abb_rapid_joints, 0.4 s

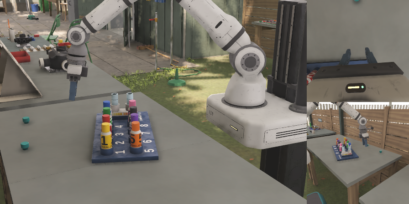R joints 23 40 89 2 43 -10, 645 -243 948, 16 -4 -99, -26 -97 0, 45. Torso joints 515. Base. Camera 857 1158 1383, -34 -89 -32, -93 36 -1
MoveAbsJ [23.1,39.7,88.8,2.3,42.5,-9.6], vmax, fine, tool0;
g_MoveTo 45.4;
Set_torso [514.9];
Set_base [0.0,0.0,0.0];

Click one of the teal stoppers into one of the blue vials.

MoveAbsJ [22.6,53.0,68.1,3.2,43.9,-9.5], vmax, fine, tool0;
Set_base [0.1,0.0,0.0];
